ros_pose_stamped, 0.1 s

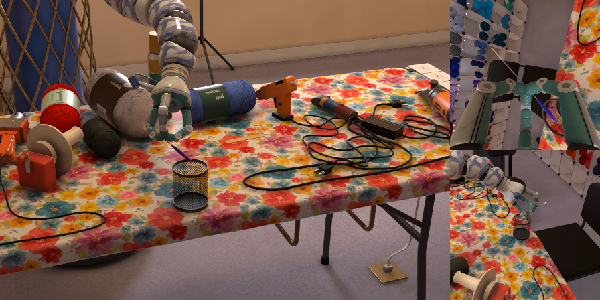R 853 -792 191, 26 -78 -57, -15 55 -82, 0, tips 0 -6 133, 8 5 130, -5 4 133. Camera 1551 -1964 846, -38 81 -45, 90 43 1
pose: {position: {x: 0.8529, y: -0.7916, z: 0.1912}, orientation: {x: -0.129, y: 0.877, z: -0.455, w: 0.084}}
gripper: {position: 0.0000}
thumb: {thumb_x: 0.0000, thumb_y: -0.0061, thumb_z: 0.1329}
index: {index_x: 0.0081, index_y: 0.0047, index_z: 0.1305}
middle: {middle_x: -0.0047, middle_y: 0.0045, middle_z: 0.1325}

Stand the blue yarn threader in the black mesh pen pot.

pose: {position: {x: 0.8593, y: -0.7783, z: 0.1518}, orientation: {x: -0.115, y: 0.864, z: -0.485, w: 0.074}}
thumb: {thumb_x: 0.0000, thumb_y: -0.0025, thumb_z: 0.1304}
index: {index_x: 0.0067, index_y: 0.0040, index_z: 0.1296}
middle: {middle_x: -0.0005, middle_y: 0.0001, middle_z: 0.1295}
